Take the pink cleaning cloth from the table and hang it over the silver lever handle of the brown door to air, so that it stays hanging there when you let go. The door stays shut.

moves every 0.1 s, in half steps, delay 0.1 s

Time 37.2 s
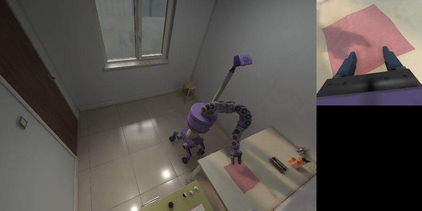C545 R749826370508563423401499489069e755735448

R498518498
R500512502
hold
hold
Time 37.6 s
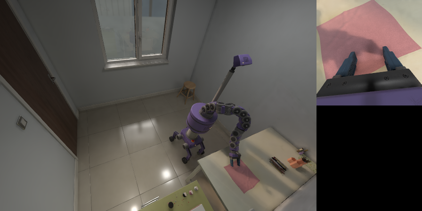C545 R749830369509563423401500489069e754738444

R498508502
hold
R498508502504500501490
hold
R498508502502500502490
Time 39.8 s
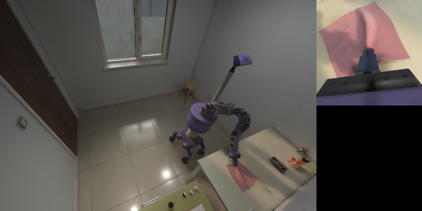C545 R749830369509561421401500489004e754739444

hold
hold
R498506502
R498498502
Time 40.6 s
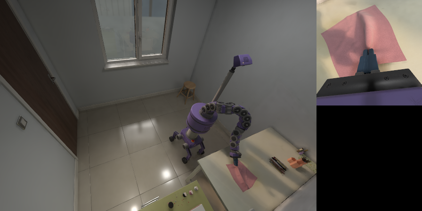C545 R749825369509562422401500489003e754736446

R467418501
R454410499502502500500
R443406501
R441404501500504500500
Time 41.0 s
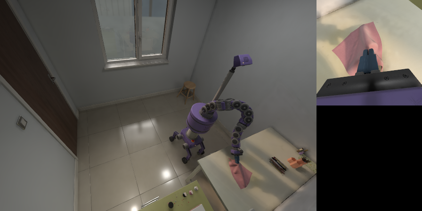C545 R740805369509563423401501489003e748715446

R441408499502504502500
R443414499e423402486
R450420498500502500500e406402479
R452420498e399408488
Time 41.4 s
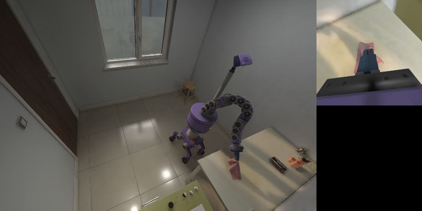C545 R729789368507563423400500491003e737699444

R447410500502502500500e398410504
R441406501e402416519
R441404499e410424528
R441406499502502500500e418430533
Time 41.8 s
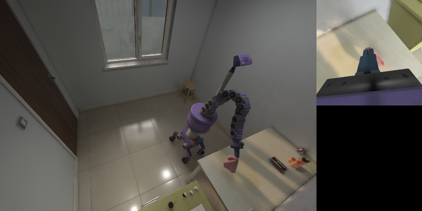C545 R717767368506564423400500492003e711676446

R441404499e425434538
R441402499e434440542
R441404501502502500500e448446544
R441404499
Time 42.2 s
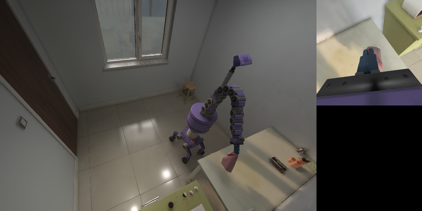C545 R705750367505565424400499493003e699665453

R443404499502502498500
R443406499e488458539
R447410500500502500500
R459426502
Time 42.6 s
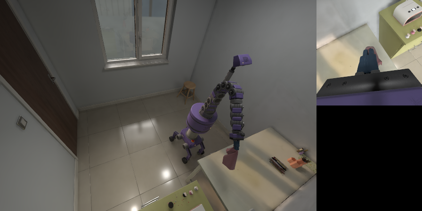C545 R692728367504566425400500495003e692653464

R472450499
R482474501
R492488501
hold
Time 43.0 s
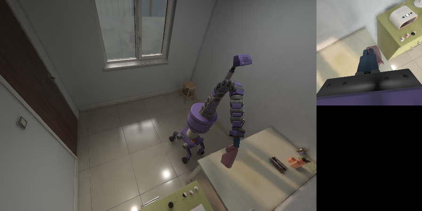C545 R688721367504566425400500495003e691651466

hold
hold
hold
hold
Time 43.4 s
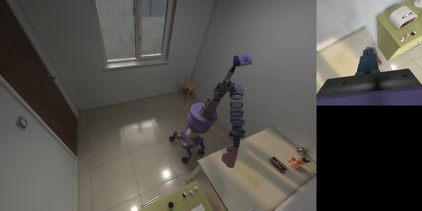C545 R688721367504566425400500495003e692651466

R499498504
hold
hold
R500496502
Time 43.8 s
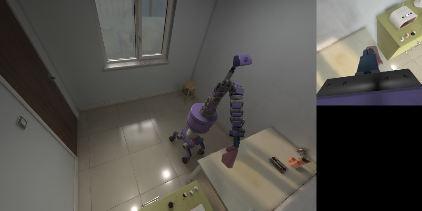C545 R688721367504566425400500495003e691651466

hold
hold
hold
hold
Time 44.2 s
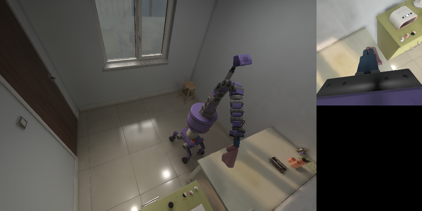C545 R688721367504566425400500495003e692651466

hold
hold
hold
hold
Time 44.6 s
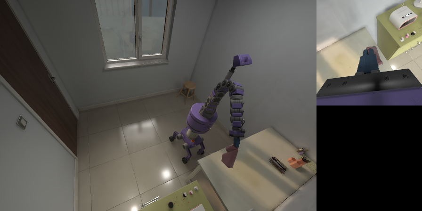C545 R688721367504566425400500495003e692651466

B500499499
B499496498
B498492497
B497488495
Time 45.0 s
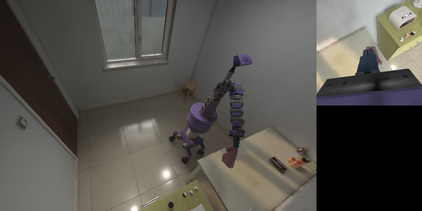C545 R687720367503566425400500495003e691651466

B497485493
B496482491
B495479490
B494476489
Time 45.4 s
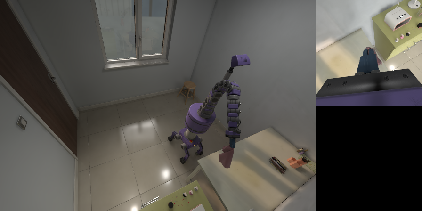C545 R676721365502566425400500497003e683651464

B494472487
B493469486
B492466484
B491464483
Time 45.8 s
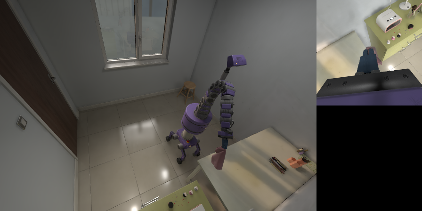C545 R655721362498566425400500502003e665651461

B491461481
B490458480
B489455479
B488452478
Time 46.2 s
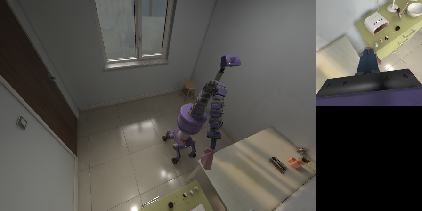C545 R627720360494566425400500508003e643651458

B488449476
B487447475
B486445474
B486443473
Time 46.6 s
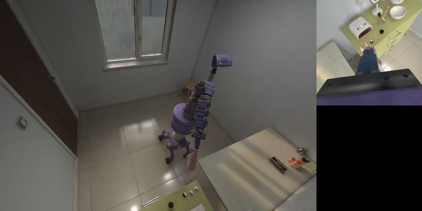C545 R592721359488566426401500516003e616651456

B486441472
B485439471
B484437470
B484435470
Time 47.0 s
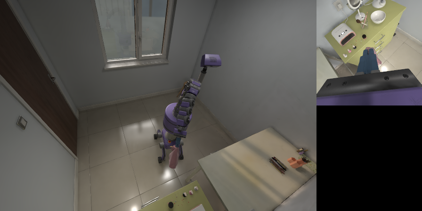C545 R558721361483566427403500523003e593651456

B483433469
R498498502500502500500 B483432468
B483431467
B482430467
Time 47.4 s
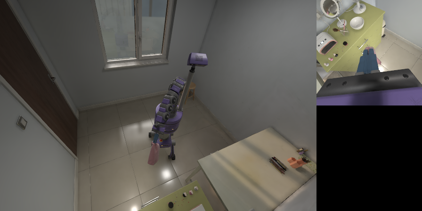C545 R508721369474566429406500534002e550651460

B482429467
B482428466
B481427465
B481427465
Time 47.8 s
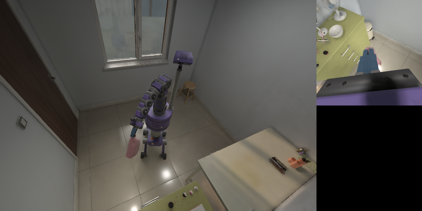C545 R462721381467566432410500544002e513651467

B481426466
B482426466
B482426465
B481426465
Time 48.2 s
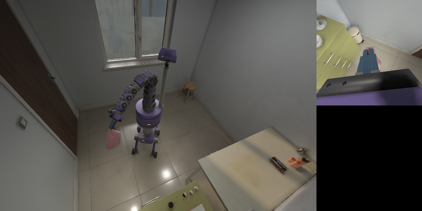C545 R416721399460566436415500553002e476651479

B481426465
B481427465
B481427466
B482428466
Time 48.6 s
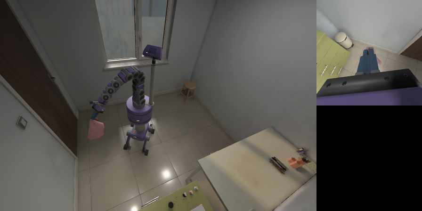C545 R378721418454566440420500561002e449651490

B482429466
B482429467
B482430468
B483432468
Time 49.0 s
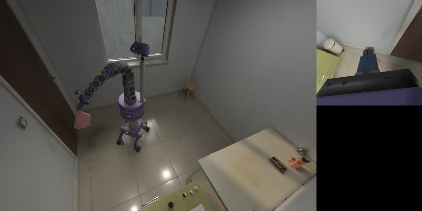C545 R333721447448566446428500569002e408651513

B483434468
B484435469
B484437470
B485438471
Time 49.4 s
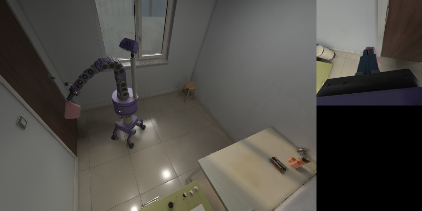C545 R299721474443566451435500576002e381651532

B485440472
B486443473
B486445474
B487447475
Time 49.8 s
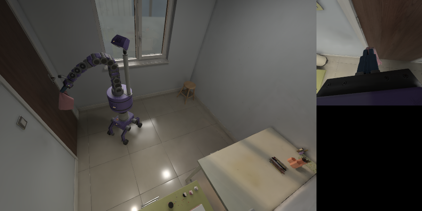C545 R272721501439566456441500581002e357651552

B488449476
B488452477
B489454479
B490457480
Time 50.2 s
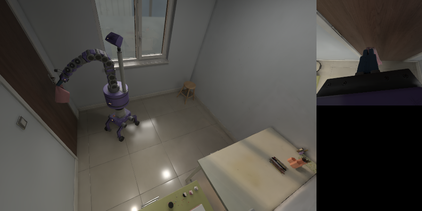C545 R250721525436566460447500585002e339651570

B490460481
B491463482
B492466484
B493469485
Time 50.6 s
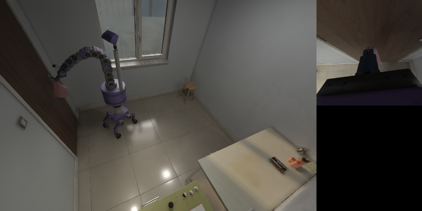C545 R235721545434566464452500588002e326651585

B493472487
B494475488
B495478490
B496481492
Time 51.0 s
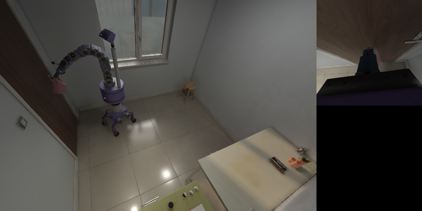C545 R225721558433566466455500589002e318651595

B497485493
R504496501500500500500 B497488494
B498492496
B499495498
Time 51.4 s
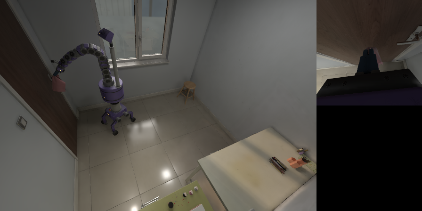C545 R220721565432566467456500590002e314651599

hold
hold
hold
hold
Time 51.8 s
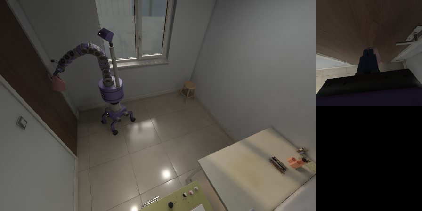C545 R220721566432566467457500590002e314651600

hold
hold
hold
hold
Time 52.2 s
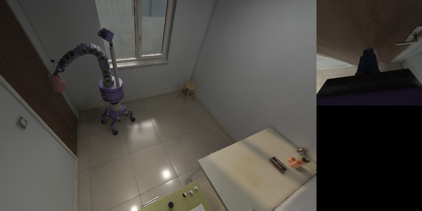C545 R220721566432566467457500590002e313651601

hold
hold
hold
hold
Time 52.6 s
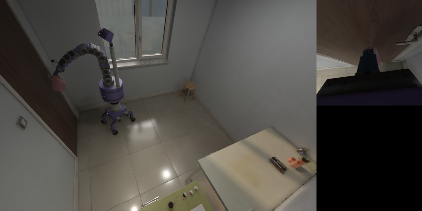C545 R220721566432566467457500590002e313651601

hold
hold
hold
hold
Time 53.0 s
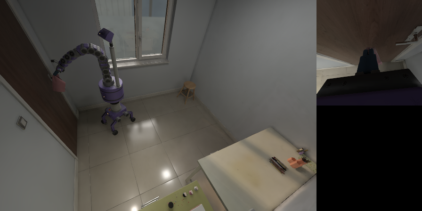C545 R220721566432566467457500590002e313651601

hold
hold
hold
hold
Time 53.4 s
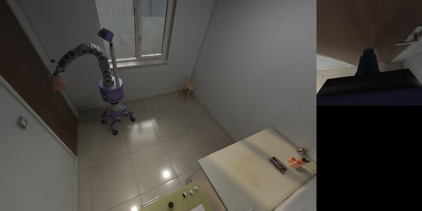C545 R220721566432566467457500590002e313651601

hold
hold
hold
hold
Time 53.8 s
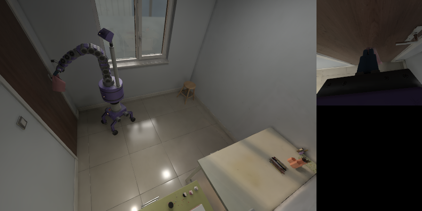C545 R220721566432566467457500590002e313651601

hold
hold
hold
hold
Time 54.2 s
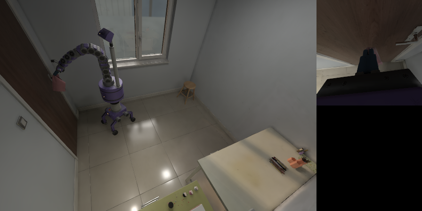C545 R220721566432566467457500590002e313651601

hold
hold
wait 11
R492504499
R478512496500502502500
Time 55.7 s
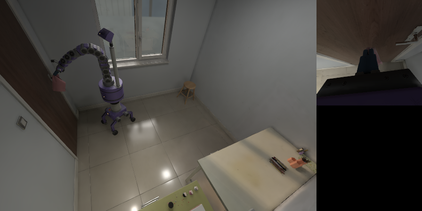C545 R220721566432566467457500590002e313651601

R456524495
R440532492497502504500
R429538490497502506500
R425542488497504508500
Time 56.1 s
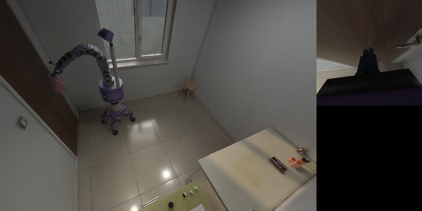C545 R209727563431565468458500591002e299656598

R425542490497504508500
R426542494497504506500
R434530510497502506500
R445522530
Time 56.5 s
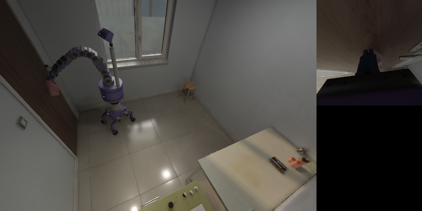C545 R194736561429563469460500592002e286663597

R459508554
R466502570500502502500
R469496576
R471494578
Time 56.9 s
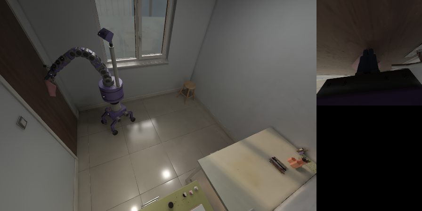C545 R182740573428562469461500592002e274668610

R471494578
R473496579e478508547
R473498579e479508543
R475496577500500500500e478510547
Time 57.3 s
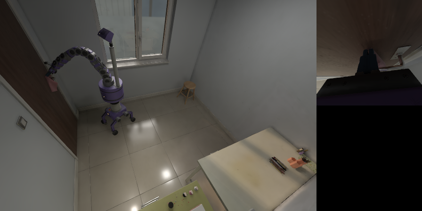C545 R175740590428562469461500592002e270669621

R484496572500500498500e484508550
R496498564e493506545
R520500552500500498500
R544502540503500494500
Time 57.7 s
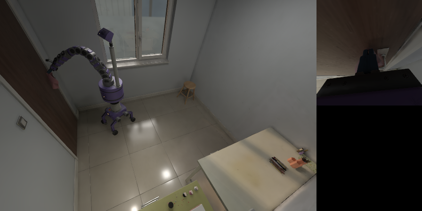C545 R171740603428562469460500592002e268670630

R558506528503500494500
R559518522503500492500
R554534519
R544544517503500494500
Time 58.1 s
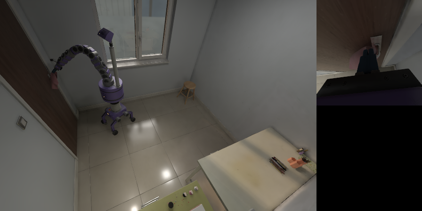C545 R181743611430565470460500592002e275668636

R537556512
R527558508501502494500
R513556506
R504558499502500498500
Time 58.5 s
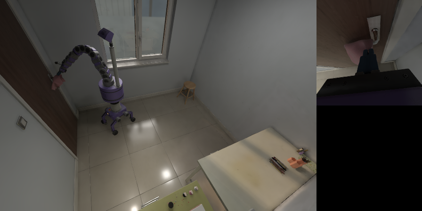C545 R189756614433568471461500592002e275675644

R497558495
R493554495
R491552494500500500500
R493548495
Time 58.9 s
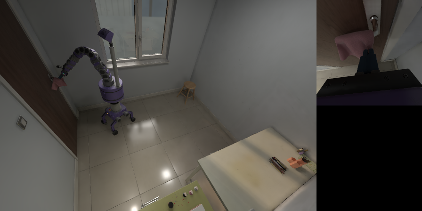C545 R187769613433569471460500592002e269686648

R494534497
R498518498
R502506500500500500500
hold
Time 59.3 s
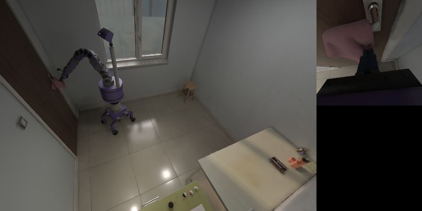C545 R186777613433569471461500592002e267692649

hold
hold
hold
R502494498
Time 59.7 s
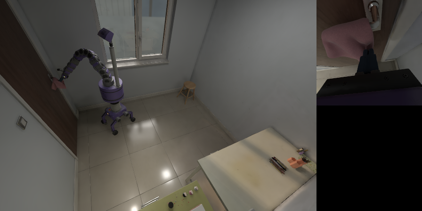C545 R186777613434569471460500592002e267692649

hold
hold
hold
hold
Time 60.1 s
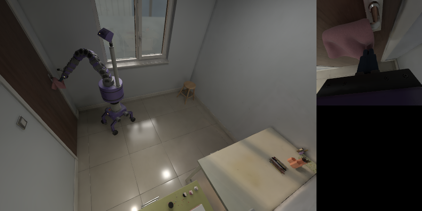C545 R186777613434569471460500592002e267692649

hold
hold
hold
hold
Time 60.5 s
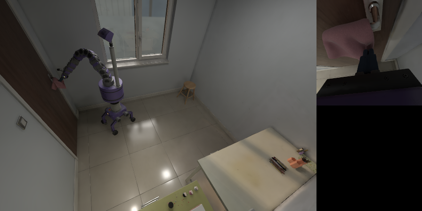C545 R186777613434569471460500592002e267692649

hold
hold
hold
hold
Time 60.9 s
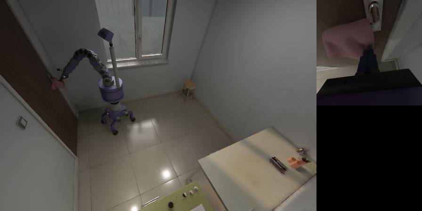C545 R186777613434569471460500592002e267692649

hold
hold
hold
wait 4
R502496500500500500526
